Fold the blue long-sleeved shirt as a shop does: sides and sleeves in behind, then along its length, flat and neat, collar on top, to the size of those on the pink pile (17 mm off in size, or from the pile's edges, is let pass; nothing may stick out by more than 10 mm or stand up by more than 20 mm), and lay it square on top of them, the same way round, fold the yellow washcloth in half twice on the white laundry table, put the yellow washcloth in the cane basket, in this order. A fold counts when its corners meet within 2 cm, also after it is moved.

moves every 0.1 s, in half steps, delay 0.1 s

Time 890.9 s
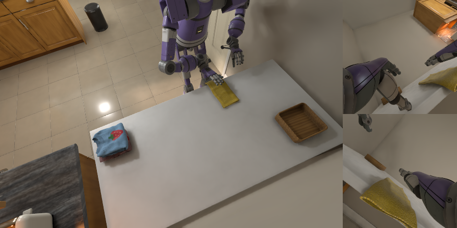C562 R551754448532572438537431438029t552605574i527644597m504654602r482645597e467710455 L590740478502551414498586551081t515502625i521408626m504404625r488405621e611697587

R468494534479484483500t503499500 L443528501480508500500i500503500m500505500r500505500e498538458
R471502532480484480500e471506525 L446528498481506502500t500496500i500503500m500505500r500505500e496540455
R475506529480486477500e475512529 L448528497484504505500t500496500i500504500m500505500r500505500e490542454
R475508529482486476500e482514529 L449526496486504505500t500496500i500503500m500505500r500505500e483540461
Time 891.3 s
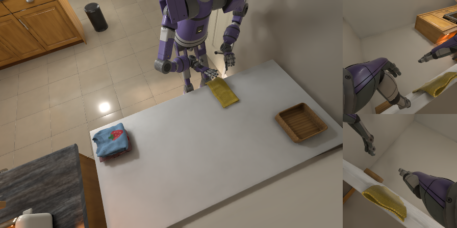C562 R545752456548556433533417455030t555604574i527644597m504654602r482645597e461711459 L578746478498537407499593537071t515497625i521411626m504410625r488412621e610706578

R476510528481486475500e485516534 L450528493486504505500t500496500i500504500m500505500e475540461
R479512526482488476500e491518537 L454526492488502507500t500496500i500504500m500505500r500504500e474538459
R481514525485488477500e495518536 L457524493488502507500t500496500m500504500e474534457
R483516523486488478500e499518538 L457524493488502507500t500496500i500504500m500504500r500503500e473532455
